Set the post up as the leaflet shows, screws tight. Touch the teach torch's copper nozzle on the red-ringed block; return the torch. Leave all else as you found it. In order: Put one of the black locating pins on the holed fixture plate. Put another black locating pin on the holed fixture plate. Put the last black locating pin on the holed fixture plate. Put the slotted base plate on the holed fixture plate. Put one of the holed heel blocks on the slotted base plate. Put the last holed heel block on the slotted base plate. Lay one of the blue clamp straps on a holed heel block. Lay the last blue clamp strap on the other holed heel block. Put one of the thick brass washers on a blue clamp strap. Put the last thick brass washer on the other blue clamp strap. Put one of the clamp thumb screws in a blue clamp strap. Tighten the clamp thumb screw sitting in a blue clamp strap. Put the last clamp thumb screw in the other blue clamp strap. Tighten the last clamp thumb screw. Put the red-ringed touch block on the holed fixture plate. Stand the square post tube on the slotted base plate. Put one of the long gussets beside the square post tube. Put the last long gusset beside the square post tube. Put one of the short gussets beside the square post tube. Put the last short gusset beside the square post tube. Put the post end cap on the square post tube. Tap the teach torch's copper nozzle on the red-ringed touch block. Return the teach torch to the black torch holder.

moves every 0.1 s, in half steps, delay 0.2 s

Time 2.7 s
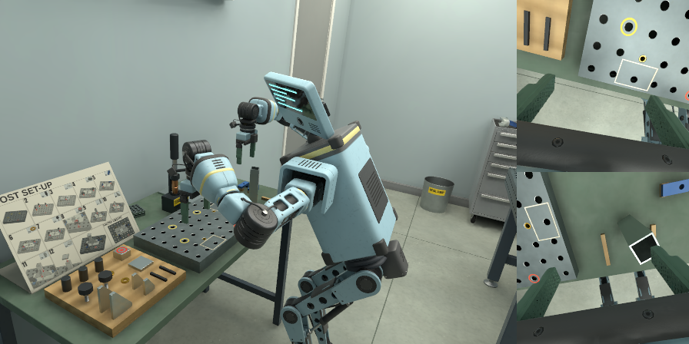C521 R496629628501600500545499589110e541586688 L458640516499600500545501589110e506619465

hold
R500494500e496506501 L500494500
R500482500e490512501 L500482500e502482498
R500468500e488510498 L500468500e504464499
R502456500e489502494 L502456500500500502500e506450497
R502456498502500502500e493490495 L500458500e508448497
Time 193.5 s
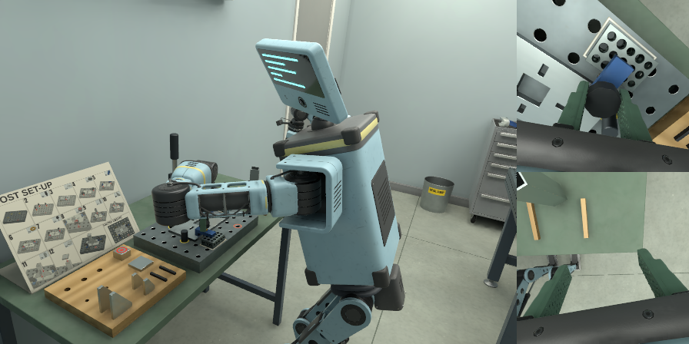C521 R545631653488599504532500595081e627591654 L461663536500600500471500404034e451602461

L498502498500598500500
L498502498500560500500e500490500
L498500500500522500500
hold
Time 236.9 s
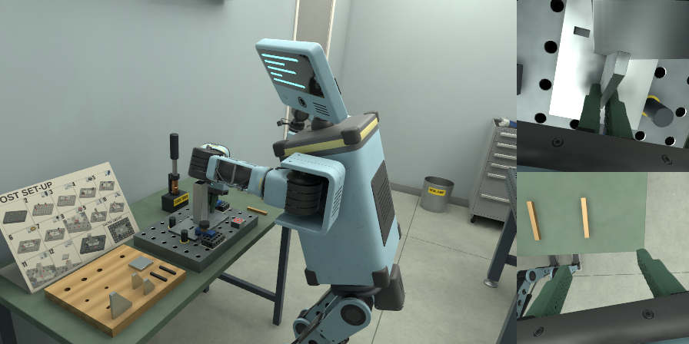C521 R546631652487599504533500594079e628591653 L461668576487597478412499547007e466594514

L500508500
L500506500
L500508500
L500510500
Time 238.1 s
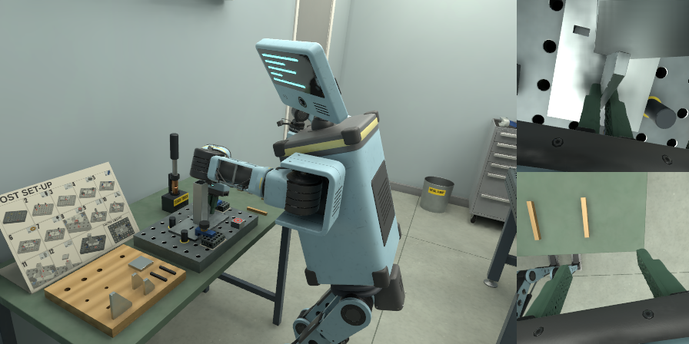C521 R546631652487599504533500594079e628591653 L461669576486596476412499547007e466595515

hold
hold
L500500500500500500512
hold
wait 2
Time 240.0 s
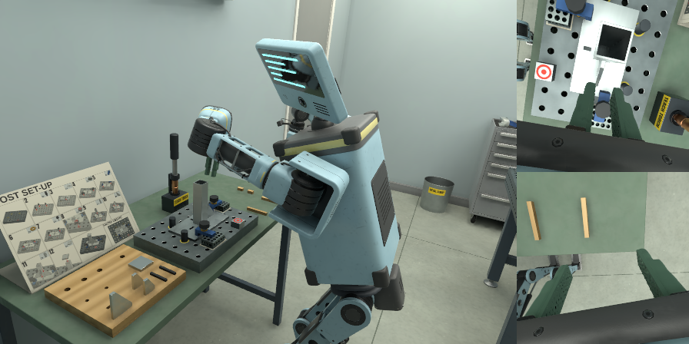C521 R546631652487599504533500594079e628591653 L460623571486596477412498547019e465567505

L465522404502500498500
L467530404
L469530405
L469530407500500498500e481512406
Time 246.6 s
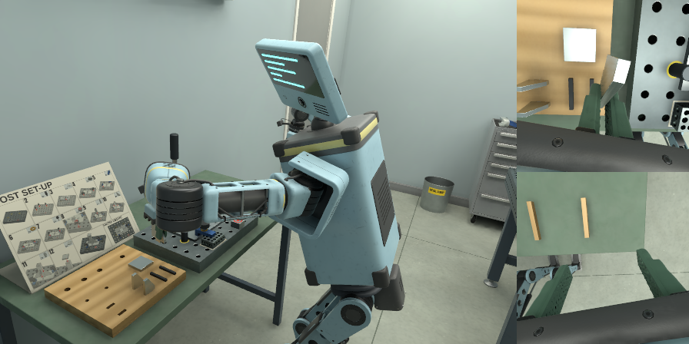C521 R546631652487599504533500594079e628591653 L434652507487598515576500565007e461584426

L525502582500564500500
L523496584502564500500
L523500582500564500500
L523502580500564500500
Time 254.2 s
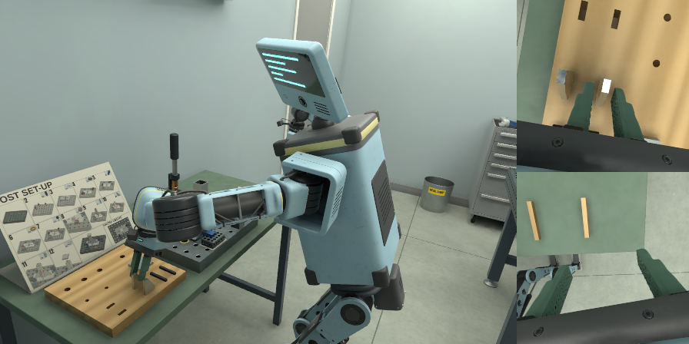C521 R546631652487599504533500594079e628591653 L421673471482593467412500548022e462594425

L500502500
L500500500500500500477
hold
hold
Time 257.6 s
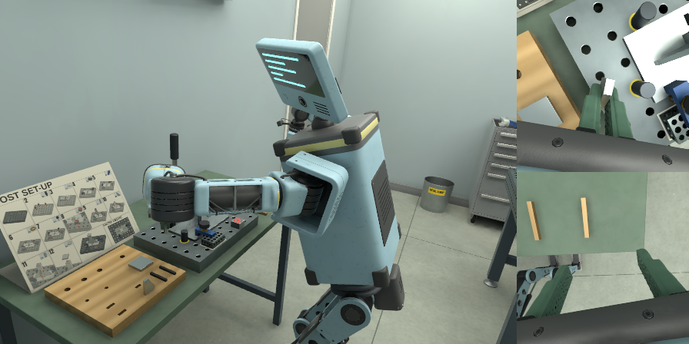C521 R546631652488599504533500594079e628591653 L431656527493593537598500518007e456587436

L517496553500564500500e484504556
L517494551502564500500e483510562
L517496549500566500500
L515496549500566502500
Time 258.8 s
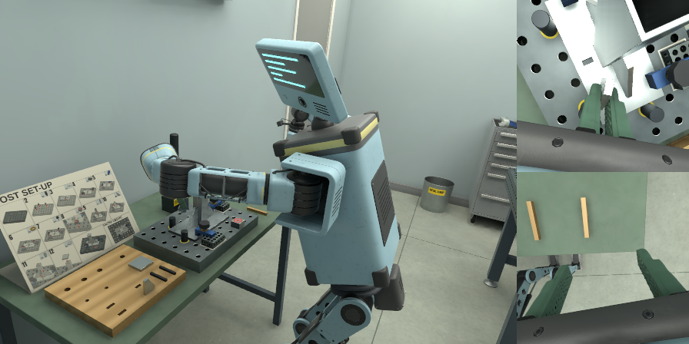C521 R546631652487599504533500594079e628591653 L440653560536593509525500403007e453593486

L511510534500564502500e537512594
L511520524500566502500e539514580
L510534512500562500500e536520564
L510546499500546500500e521524535
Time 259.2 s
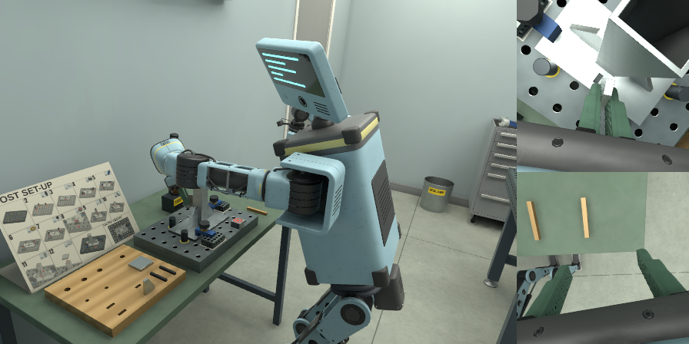C521 R546631652488599504533500594079e628591653 L443655567536593491475500403007e461596506

L509550493502528502500
L505534495502514500500
L500512498
hold
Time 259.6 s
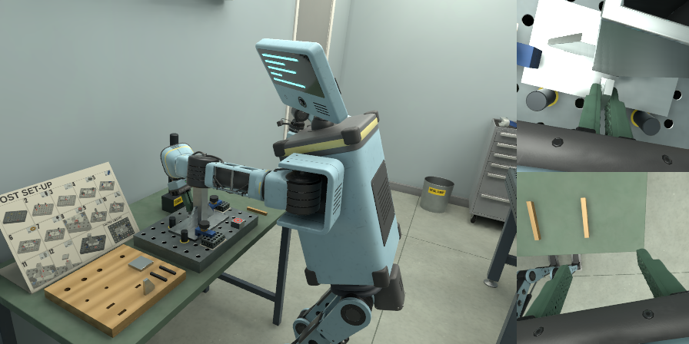C521 R546631652487599504533500594079e628591653 L444665567533593483452500412007e464601510

hold
L502500498
L505504497
L505506497
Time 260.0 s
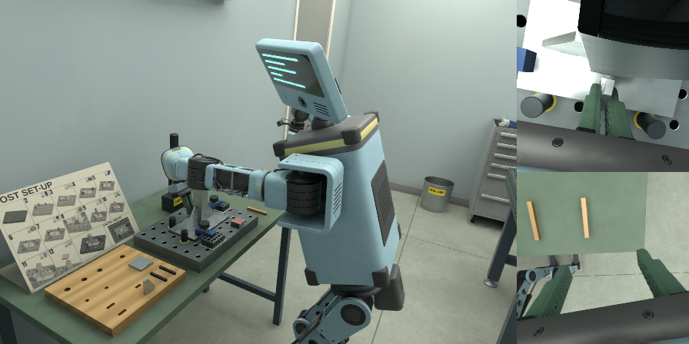C521 R546631652487599504533500594079e628591653 L445665567533593483452501412007e464601510

L504508499
L502510500498500502500
L500510500
L502510500500500500500
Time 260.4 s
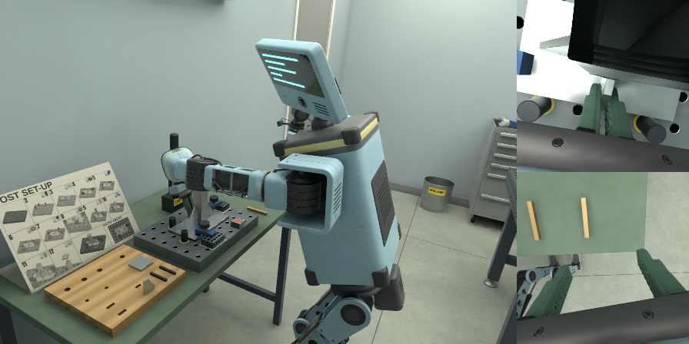C521 R546631652487599504533500594079e628591653 L446666566533593482452500412007e463602510

L500512500
L500512500
L500510500
L500508500
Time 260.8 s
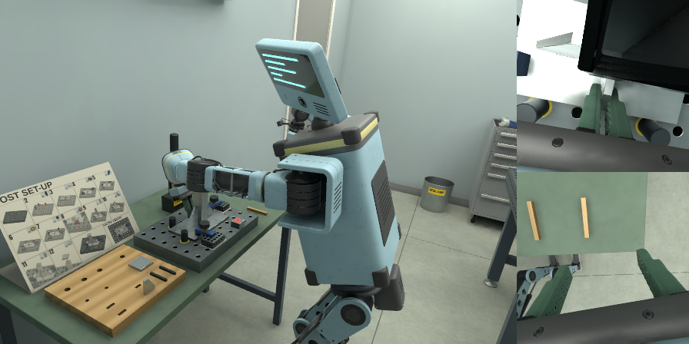C521 R546631652487599504533500594079e628591653 L446669566533593482452500412007e464603510

L500500500
hold
hold
hold
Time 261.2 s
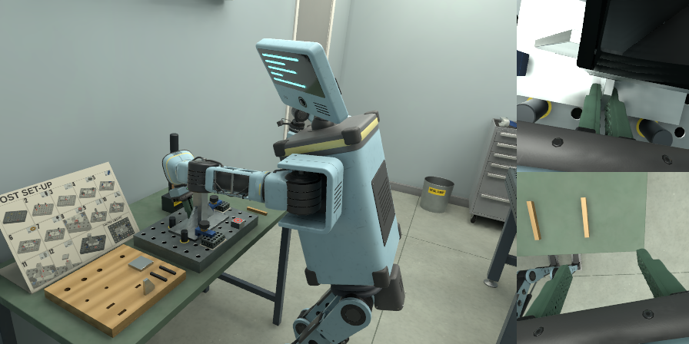C521 R546631652488599504533500594079e628591653 L446669566533593482452500412007e464603510

hold
hold
L500500500500500500512
hold
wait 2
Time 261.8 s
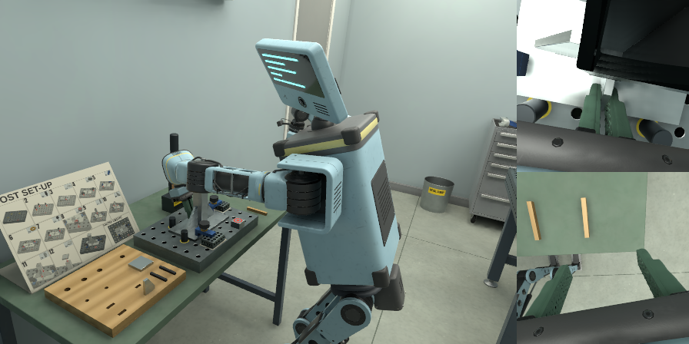C521 R546631652487599504533500594079e628591653 L446669566533593482452500412019e464603510

hold
L500480500
L498452498500498500500
L490430488500482500500
L479424477500460500500
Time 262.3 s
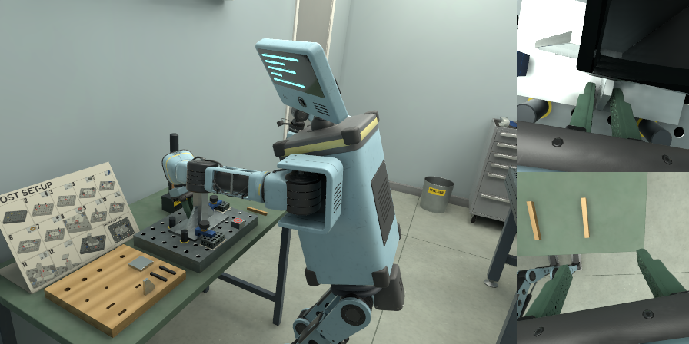C521 R546631652487599504533500594079e628591653 L446664566533593482453500412019e463601509

L470440468500444500500e465464431
L465464463500436498500e466476425
L463484461500434498500e471490421
L461494460500432500500e475496420
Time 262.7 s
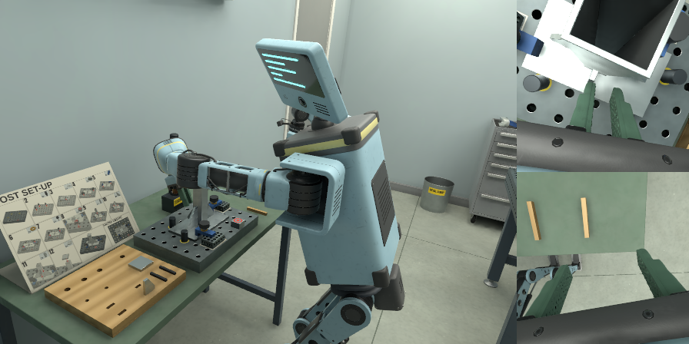C521 R546631652487599504533500594079e628591653 L440651560537593496490500401019e455593494

L461496462500432500500e481496421
L459502460500432498500e487498419
L459502460500432500500e488496426
L457500460500432500500e494494426
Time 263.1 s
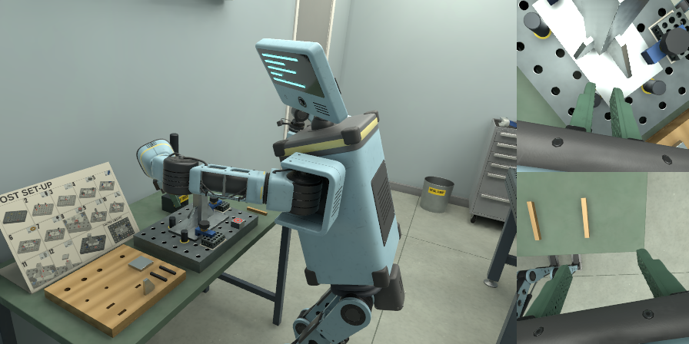C521 R546631652487599504533500594079e628591653 L431651551534593515541500409019e451593477

L457502460500434500500e498496429
L457500460500434500500e502494432
L457502458500432500500e503492436
L455498457500432500503e506488440
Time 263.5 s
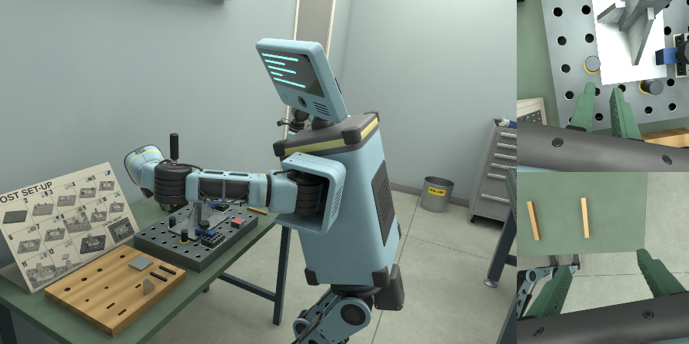C521 R546631652487599504533500594079e628591653 L422651542522593530580500441019e451591461

L458502456500432500500e508490445
L460502454500432500500e509488447
L466500453500432500500e511486449
L472500454500432500500e513486451
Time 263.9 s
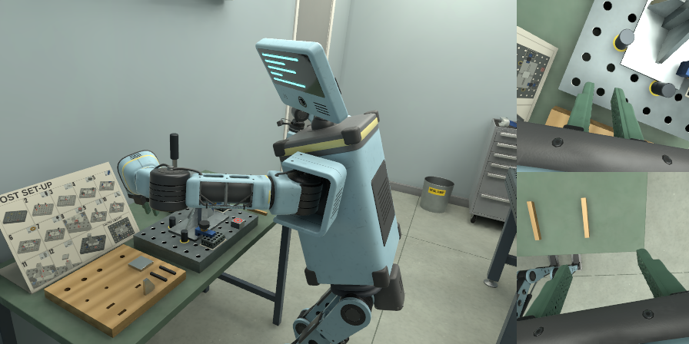C521 R546631652487599504533500594079e628591653 L413651532504593537599500489022e453589448

L481500451500432500500e515484454
L489502448500432500500e517484452
L495498447500432500500e516484458
L504502444500432498500e518486458
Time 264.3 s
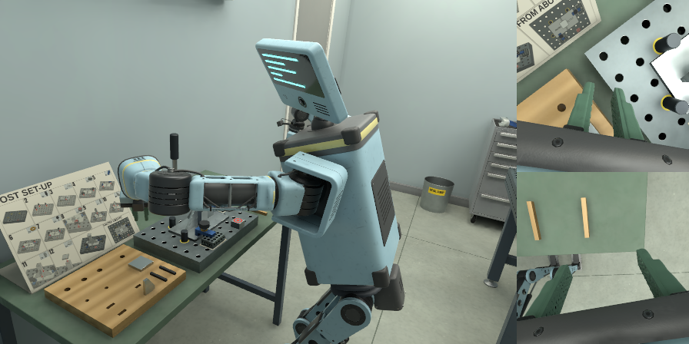C521 R546631652487599504533500594079e628591653 L408651522487593536594501534022e456585438

L510500445500432500500
L516502442500432500500
L520502442500432498500
L522500441500432498500
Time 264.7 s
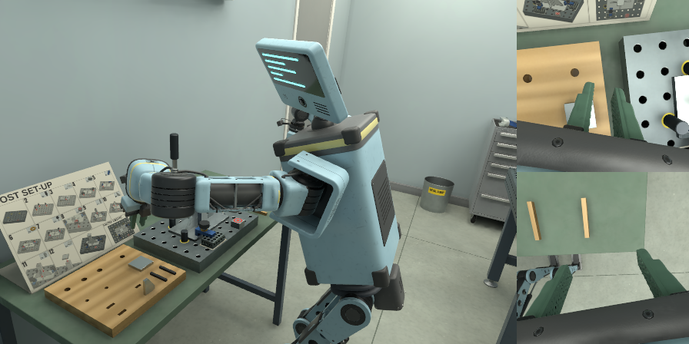C521 R546631652487599504533500594079e628591653 L411651508469592523560500580022e460583429

L522502441500432500500
L522502441500432500500e510496483
L524502441500432500500
L527500439500430500500
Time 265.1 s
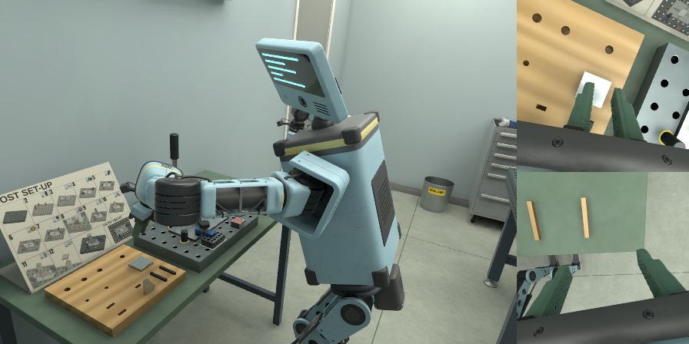C521 R546631652487599504533500594079e628591653 L416652495462592505513499599022e463583423

L527500439500432498500
L529502439498432498500
L528504441498432500500e508498487
L528506443500432500500e508502489
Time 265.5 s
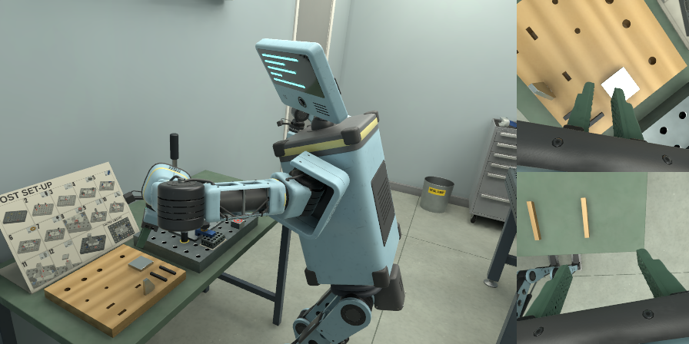C521 R546631652487599504533500594079e628591653 L422652482465593486461499592022e466584419

L528518441500432500500e508510489
L530534442500432498500e508514487
L524548455500448500500e505514491
L514558472498468500500
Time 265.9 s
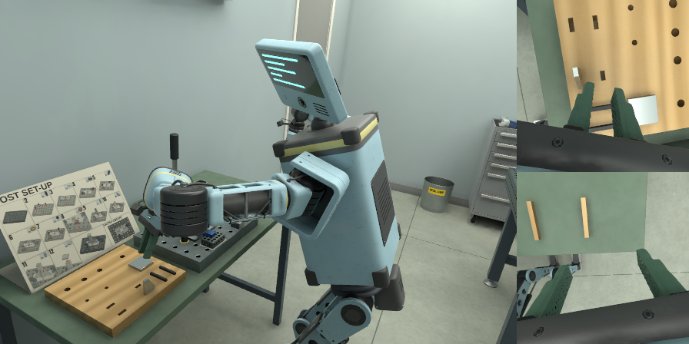C521 R546631652487599504533500594079e628591653 L429656469477593471421499561022e468586416

L506542489500486500500
L502518498500496500500
hold
L500500500
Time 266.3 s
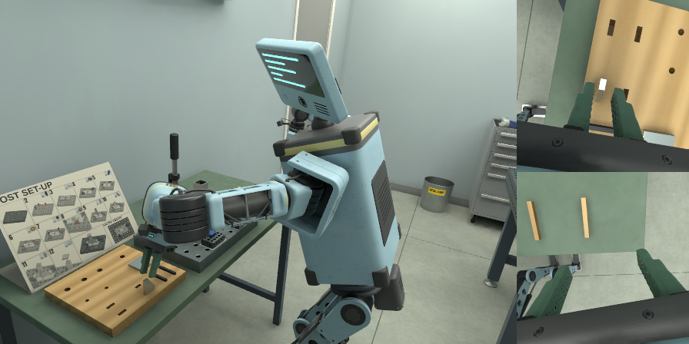C521 R546631652488599504533500594079e628591653 L431664465481593467412499548022e467589416

hold
L500504500
L502510500
L502520500
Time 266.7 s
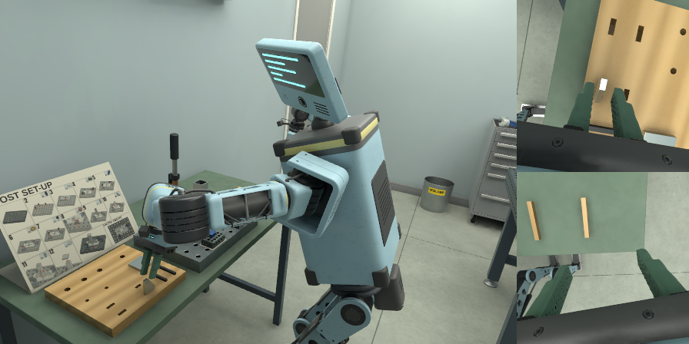C521 R546631652487599504533500594079e628591653 L431665465481593467412499548022e467589416

L500528500
L500532500
L500534500
L500530502
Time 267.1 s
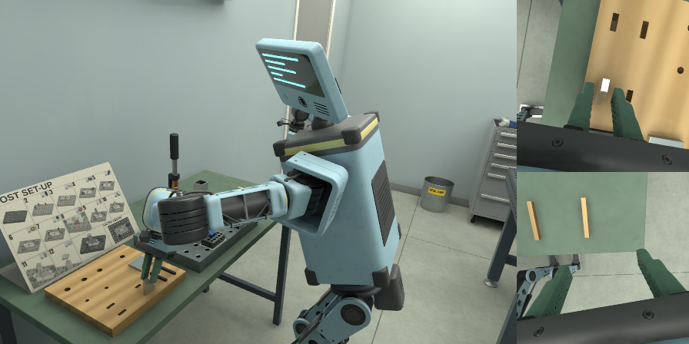C521 R546631652487599504533500594079e628591653 L431670465482593467412500548022e466591417

L500524500
L502514500
hold
L500500500
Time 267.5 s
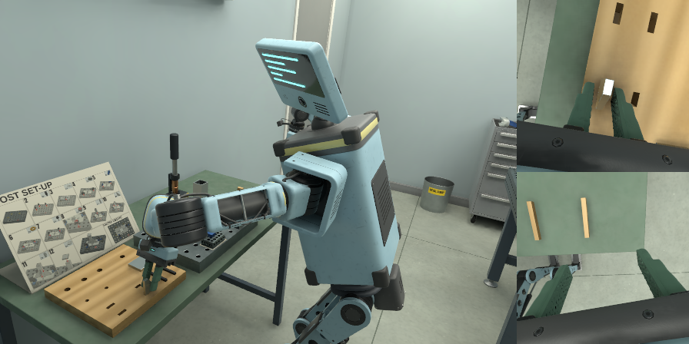C521 R546631652487599504533500594079e628591653 L431676465482593467412500548022e465593418

L500500500500500498478
hold
hold
hold
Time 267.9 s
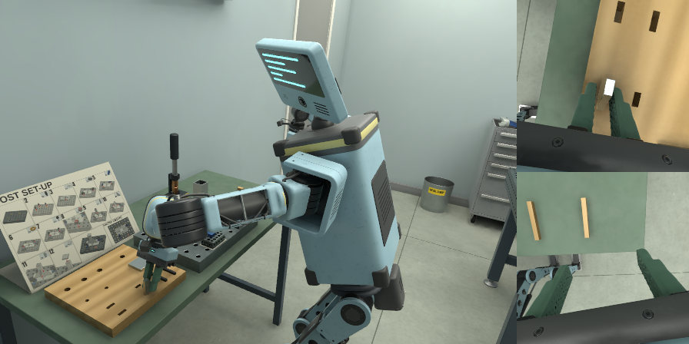C521 R546631652487599504533500594079e628591653 L431676466482593467412500548007e465593419

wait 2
L500490500
L500482500
L500474500e503486496
L500468500
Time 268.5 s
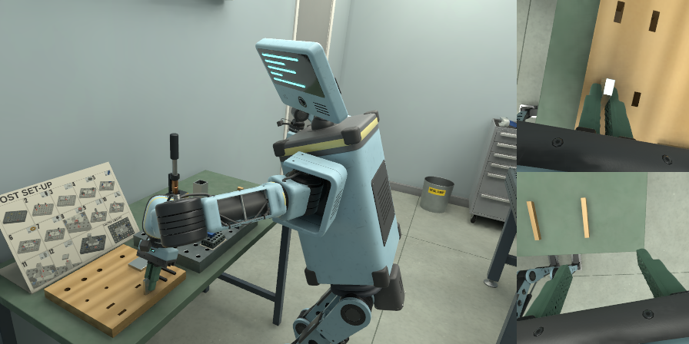C521 R546631652487599504533500594079e628591653 L431674466482593467412500548007e466592418

L500454502
L503440506500504500500
L511428526500514500500
L519426549500526500500
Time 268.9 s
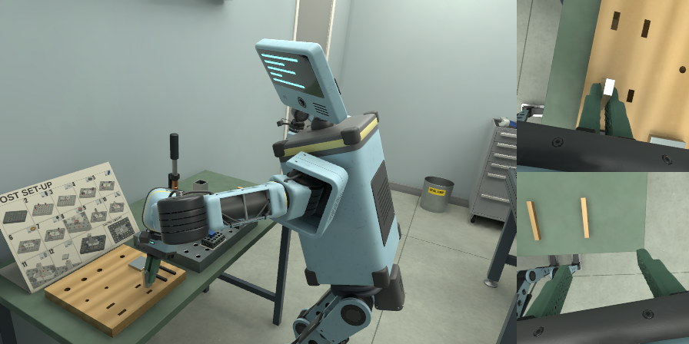C521 R546631652487599504533500594079e628591653 L431664466482593468413500549007e467589416

L528444573498538500500e479470535
L534468590498546500500e471470548
L539484598500550500500e467478560
L538490600502550500500e469482566
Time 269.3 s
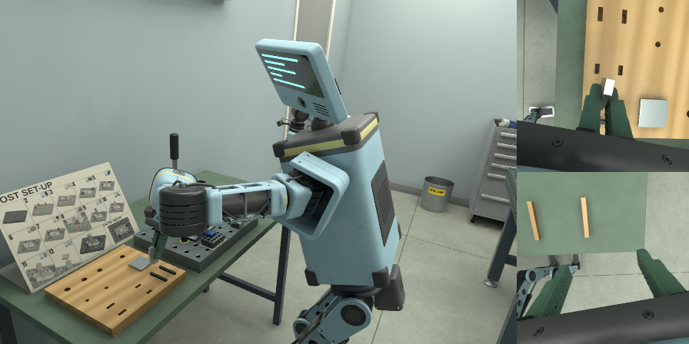C521 R546631652488599504533500594079e628591653 L437652481473593473429500571007e463583422

L541496599500550498500e470484572
L540490603502550500500
L542492601500550500500
L542492601500552500500
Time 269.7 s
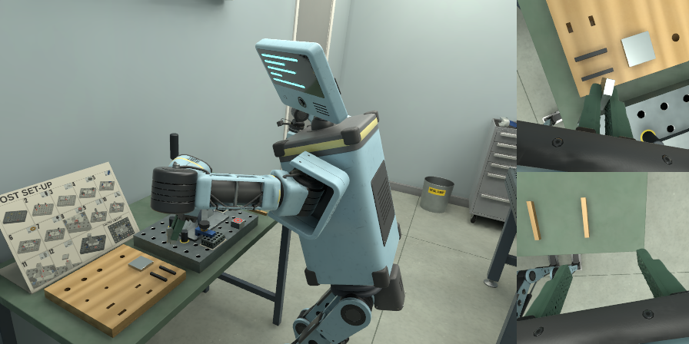C521 R546631652487599504533500594079e628591653 L445649504465593485461500592007e457579438

L540490601502552498500e486488575
L542490601502550498500e489484575
L542490601500550500500e493486580
L542492601500552500500e497492578
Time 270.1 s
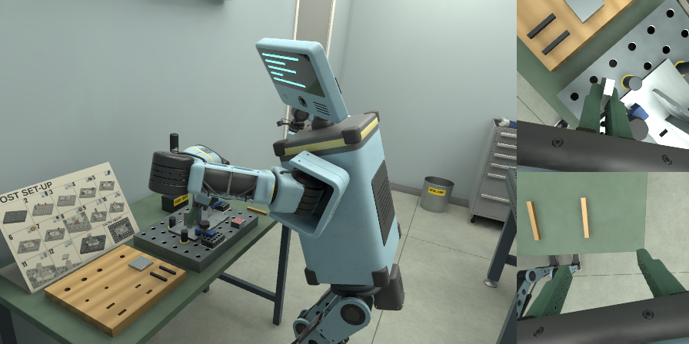C521 R546631652488599504533500594079e628591653 L453648523463593498495500600007e453576456

L542504601502550500500e500498575
L537518596502548500500
L523548578502538500500
L508574556502524500500
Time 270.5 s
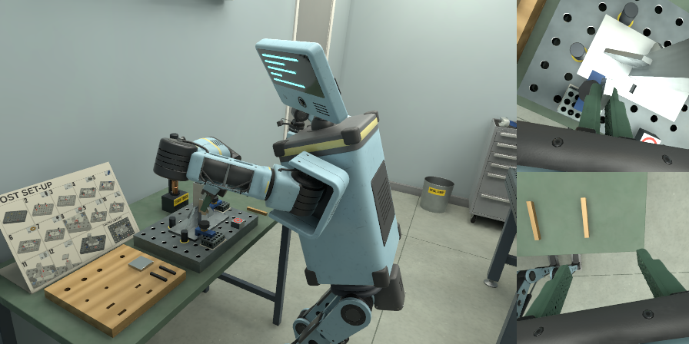C521 R546631652487599504533500594079e628591653 L462648546464593512533500594007e453576474

L498578532500512500500
L492564511500504500500e499536518
L494538501
hold
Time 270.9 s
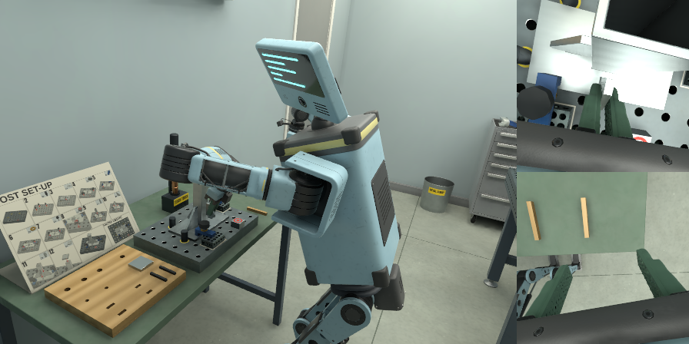C521 R546631652488599504533500594079e628591653 L463664557466593518548501588007e452586482

hold
hold
L498500500
L496502501
L494506503
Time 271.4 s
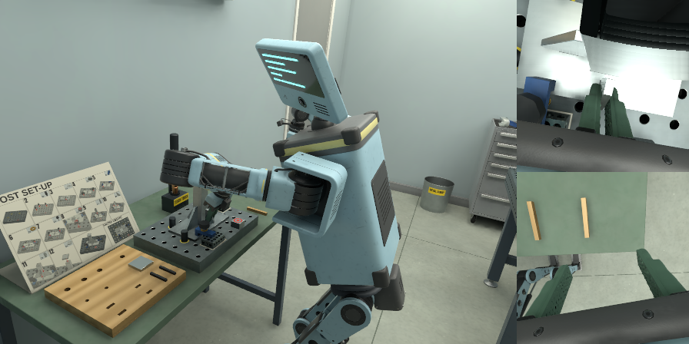C521 R546631652487599504533500594079e628591653 L463665557466592518548500588007e452587482

L495508503
L498510502
L498510500
L500510500
